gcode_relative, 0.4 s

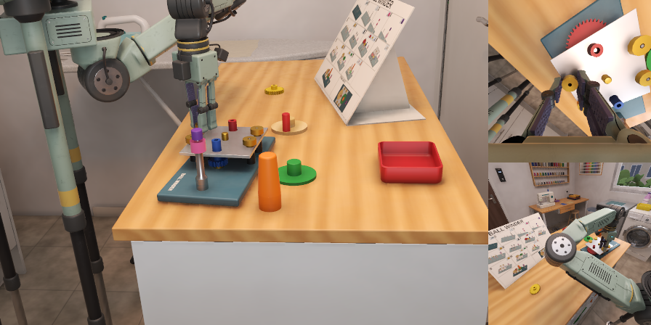R 415 -299 83, 0 0 -100, 52 -85 0, 26. Base. Camera 253 -1434 473, 20 90 -40, 97 -24 -6

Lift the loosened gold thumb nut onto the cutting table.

G91 G1 X4.6 Y4.4 Z29.6 A0.1 B0.1 C-34.3 S18.8
